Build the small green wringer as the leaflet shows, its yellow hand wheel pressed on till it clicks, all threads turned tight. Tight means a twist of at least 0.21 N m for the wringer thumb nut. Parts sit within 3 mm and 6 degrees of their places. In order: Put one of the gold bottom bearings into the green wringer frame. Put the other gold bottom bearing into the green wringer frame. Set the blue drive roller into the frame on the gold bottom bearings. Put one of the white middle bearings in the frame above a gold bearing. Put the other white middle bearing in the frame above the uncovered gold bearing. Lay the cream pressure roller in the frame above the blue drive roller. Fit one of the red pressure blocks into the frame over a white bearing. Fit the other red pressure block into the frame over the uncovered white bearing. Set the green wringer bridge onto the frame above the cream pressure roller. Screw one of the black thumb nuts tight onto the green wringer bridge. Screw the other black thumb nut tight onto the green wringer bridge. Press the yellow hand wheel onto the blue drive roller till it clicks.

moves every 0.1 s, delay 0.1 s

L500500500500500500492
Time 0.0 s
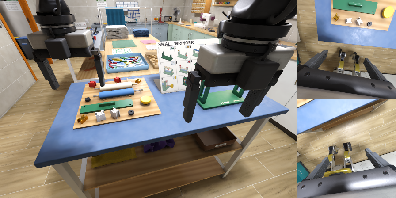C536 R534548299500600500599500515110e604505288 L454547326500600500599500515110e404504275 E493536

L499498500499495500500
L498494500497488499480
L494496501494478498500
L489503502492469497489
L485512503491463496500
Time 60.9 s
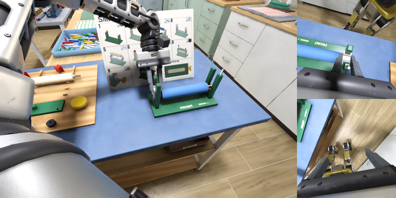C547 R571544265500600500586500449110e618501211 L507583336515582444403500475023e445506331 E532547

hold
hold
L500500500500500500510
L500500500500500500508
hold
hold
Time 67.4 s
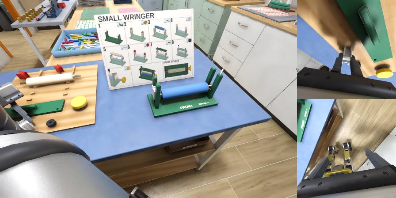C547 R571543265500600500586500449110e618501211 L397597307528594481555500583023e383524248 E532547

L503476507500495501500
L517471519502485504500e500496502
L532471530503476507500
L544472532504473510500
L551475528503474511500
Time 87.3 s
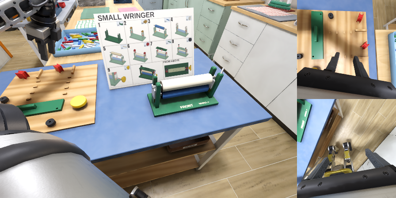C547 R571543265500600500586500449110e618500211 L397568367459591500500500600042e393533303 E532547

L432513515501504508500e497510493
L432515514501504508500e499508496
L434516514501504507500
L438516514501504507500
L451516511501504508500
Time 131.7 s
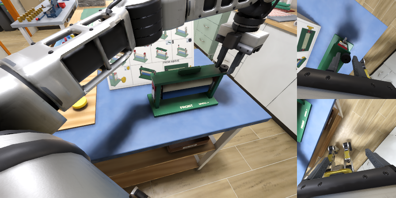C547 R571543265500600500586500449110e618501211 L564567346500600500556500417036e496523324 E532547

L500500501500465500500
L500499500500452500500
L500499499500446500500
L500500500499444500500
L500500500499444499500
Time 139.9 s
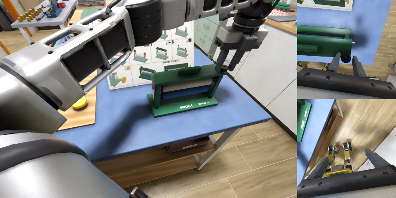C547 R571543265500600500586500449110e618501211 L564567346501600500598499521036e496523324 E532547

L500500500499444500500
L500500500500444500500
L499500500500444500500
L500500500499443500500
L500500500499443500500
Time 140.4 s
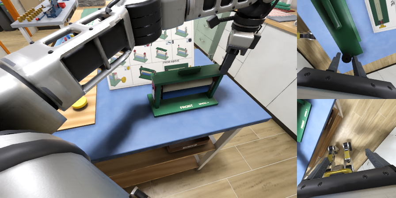C547 R571543265500600500586500449110e618501211 L564567346501600500533500594036e496522324 E532547

L500500500500444500500
L500500500500444500500
L500500500500444500500
L500500500499444500500
L500500500499444500500
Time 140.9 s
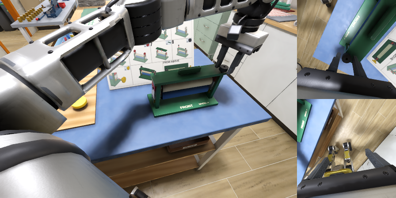C547 R571543265500600500586500449110e618501211 L564567346501600500436500577036e495522324 E532547

L500500500500444500500
L500500500500444501500
L500499500499444500500
L500500500500444500500
L500500500500444500500
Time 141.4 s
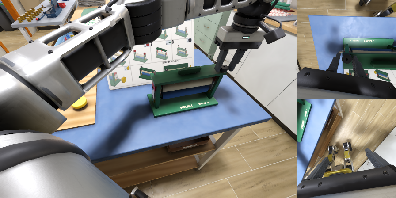C547 R571543265500600500586500449110e618501211 L564567346501600500401501484036e496522324 E532547

L500500500500444500500
L500500500499444500500
L500500500499444500500
L500500500500446500500
L500500500500455500500
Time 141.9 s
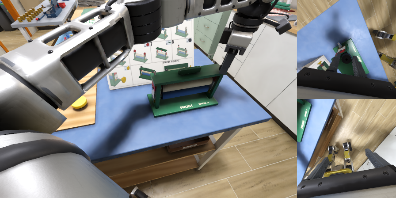C547 R571543265500600500586500449110e618501211 L564567346501600500462500407036e496521324 E532547

L500500500499467500500
L500500500499482500500
hold
hold
L500500500500501500477
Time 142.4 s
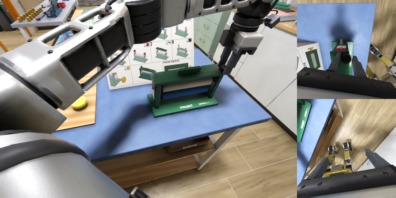C547 R571543265500600500586500449110e618501211 L564567346501600500502500400036e496521324 E532547

hold
L500500500500500500500
hold
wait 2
L500500500500512500500
L500500500500525500500
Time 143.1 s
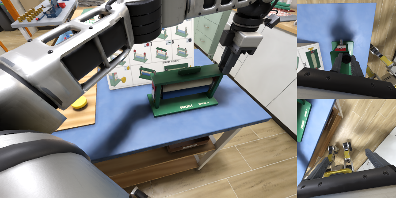C547 R571543265500600500586500449110e618501211 L564567346501600500501500400025e496521324 E532547

L500500500501539500500
L500500500501549500500
L500500500501555500500
L500500500501556500500
L500500500501556499500
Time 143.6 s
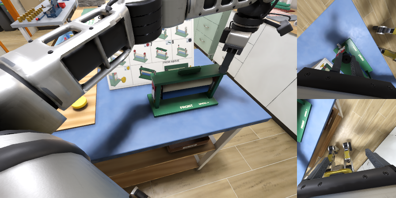C547 R571543265500600500586500449110e618501211 L564567346500600499434500425025e496522323 E532547

L501500501501556499500
L501500501501556499500
L501500501501556499500
L501500501500557499500
L501500501500557499500
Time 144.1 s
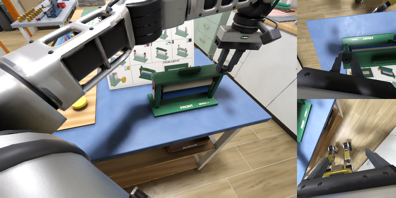C547 R571543265500600500586500449110e618501211 L564567346500600500401500517025e496522323 E532547

L502500501500556499500
L502500501500556499500
L502500500500556499500
L502500500500556499500
L502500500500556499500
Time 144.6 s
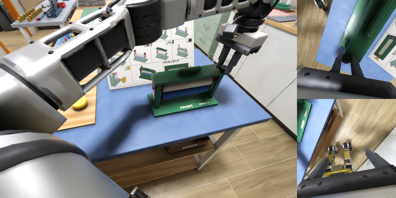C547 R571543265500600500586500449110e618501211 L563567346500600500464500593025e496522324 E532547

L502500500500556499500
L502500500500557499500
L502500499500557499500
L502500499500556499500
L502500499500556499500
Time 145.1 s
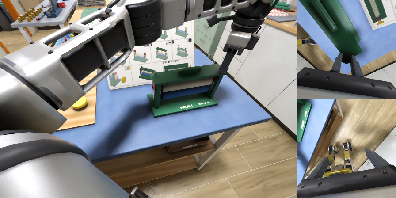C547 R571543265500600500586500449110e618501211 L563567347500600500562500579025e496523324 E532547

L502500499500556499500
L502500499500557499500
L502500499500557500500
L501500499500556500500
L501500499500556500500
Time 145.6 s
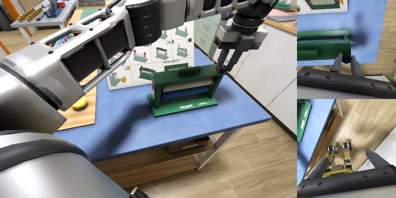C547 R571543265500600500586500449110e618501211 L564567347500600500599500488025e496523324 E532547

L501500499500555500500
L501499499500545500500
L500499499500532500500
L500499499500518500500
hold
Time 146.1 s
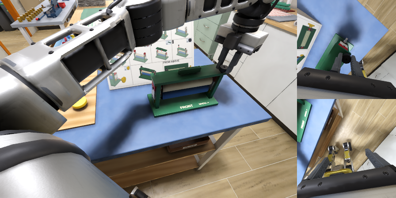C547 R571543265500600500586500449110e618501211 L564568346500600500556500417025e496523324 E532547

hold
hold
L500499499500497500511
L500499499500494500500
L500499499500488500500
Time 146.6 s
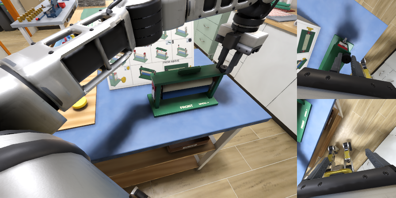C547 R571543265500600500586500449110e618501211 L564567346500600500553500415036e496523324 E532547

L500500501500481500500
L500501501500468500500
L500501500500456500500
L500500500500451500500
L500500500500450500500
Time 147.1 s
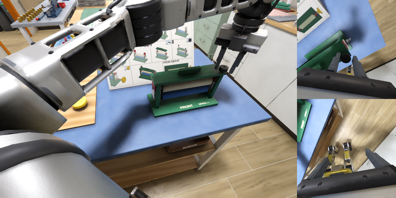C547 R571543265500600500586500449110e618501211 L564567346500600500590500455036e496523324 E532547

L500500500500449500500
L500500500500449500500
L500500501500449500500
L500500500500449500500
L500500500500449500500
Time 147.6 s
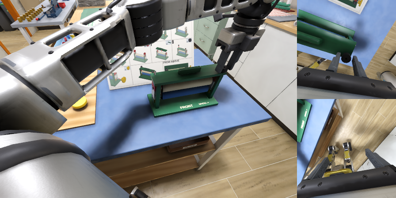C547 R571543265500600500586500449110e618501211 L564567346500600500589500545036e496523323 E532547

L500500500500449500500
L500500500500449500500
L500500500500451499500
L500500500500459499500
L499500500499470500500
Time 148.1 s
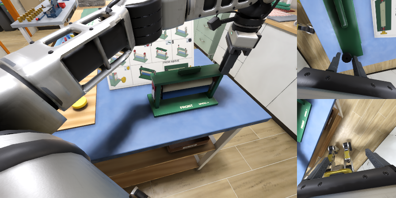C547 R571543265500600500586500449110e618501211 L564567346501600500519499598036e496522324 E532547

L500500500499484500500
hold
hold
L500500500500500500477
hold
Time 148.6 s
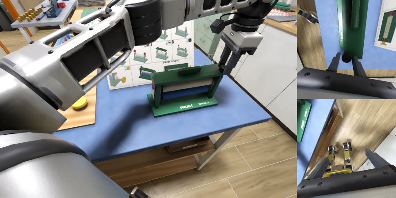C547 R571543265500600500586500449110e618501211 L564567346501600500499500600036e496522324 E532547

hold
hold
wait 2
L500500500500512500500
L500500500500524500500
L500500500501538500500
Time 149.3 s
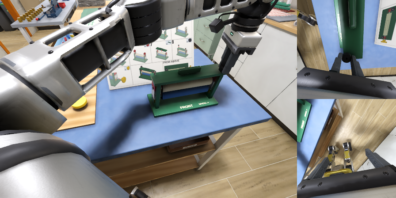C547 R571543265500600500586500449110e618501211 L564567346501600500510500600026e496522324 E532547

L500500500501548500500
L500500500501553500500
L500500500501554500500
L500500501501554500500
L500500501501552500500
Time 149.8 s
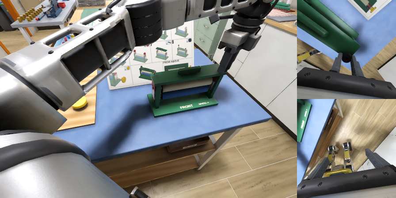C547 R571543265500600500586500449110e618501211 L564567346500600499584500555026e496523324 E532547

L501500501501544499500
L501500501501536499500
L501500501501532499500
L501500501501531499500
L501500501501531499500
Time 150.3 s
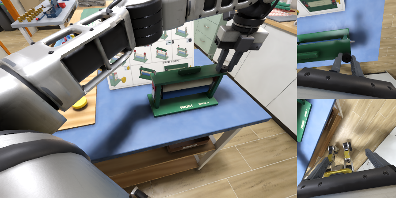C547 R571543265500600500586500449110e618501211 L564567346500600500599500485026e496523324 E532547

L501500501500530499500
L502500501500523499500
L502500501500515499500
L501500500500511499500
L501500499500510500500
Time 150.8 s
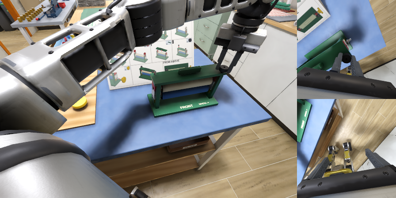C547 R571543265500600500586500449110e618501211 L564567347500600500585500447025e496523324 E532547

L501500499500511500500
L501500499500511500500
hold
hold
hold
